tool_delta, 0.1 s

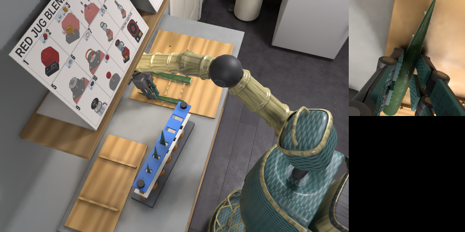R -114 1324 928, 35 93 -10, 28 0 96, 21. Base. Camera 2223, 0 86 52, 100 0 0

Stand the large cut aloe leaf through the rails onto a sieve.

R499500498500502500499 B500500500
